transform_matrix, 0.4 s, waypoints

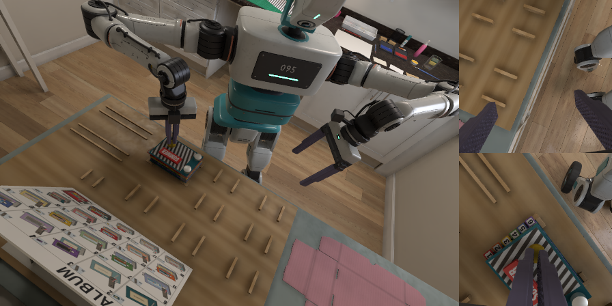R 277 -327 85, 0 0 -100, -24 97 0, 6. L 381 82 163, 0 -34 -94, -100 0 1, 109. Camera 754 -281 684, -59 20 -78, 3 97 23
right matrix: -0.971 -0.237 -0.002 0.277 -0.237 0.971 0.000 -0.327 0.002 0.000 -1.000 0.085; gripper: 0.006
left matrix: 0.005 -1.000 -0.004 0.381 -0.939 -0.003 -0.344 0.082 0.344 0.006 -0.939 0.163; gripper: 0.109

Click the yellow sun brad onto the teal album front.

right matrix: -0.972 -0.237 0.002 0.276 -0.237 0.972 0.003 -0.327 -0.002 0.002 -1.000 0.087; gripper: 0.038
left matrix: 0.003 -1.000 -0.005 0.382 -0.939 -0.001 -0.344 0.081 0.344 0.005 -0.939 0.163
